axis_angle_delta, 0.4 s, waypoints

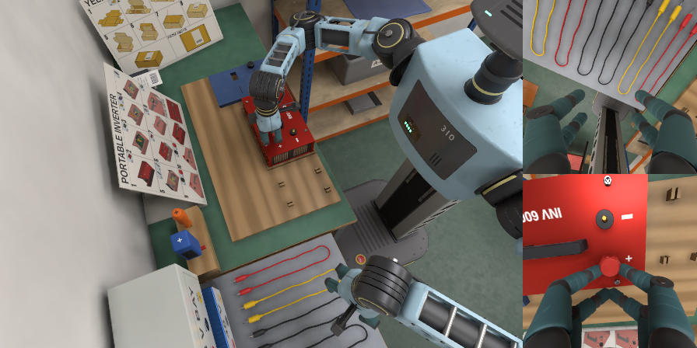R 419 -251 103, 1 0 -100, 11 99 1, 17, tips 17 -16 130, 19 17 131, -19 5 126, -19 -6 127. L 421 242 182, 0 0 -100, 43 -90 0, 66, tips 18 41 131, 19 -41 131, -19 -41 131, -19 41 131. Base. Camera 578 235 896, -10 -43 -90, -93 36 -6

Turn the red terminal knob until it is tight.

right position: -0.5 0.1 0.0; rotation: -0.15 0.80 -0.58 0.3; gripper: 1.9; thumb: 0.0 -0.2 0.0; index: 0.0 0.2 0.0; middle: 0.0 0.2 0.0; ring: 0.0 -0.2 0.0
left position: -0.2 0.0 0.1; rotation: -0.59 -0.79 0.15 0.1; gripper: 6.6; thumb: 0.0 0.1 0.0; index: 0.0 0.0 0.0; middle: 0.0 0.0 0.0; ring: 0.0 0.0 0.0
base: 0.0 0.0 0.0
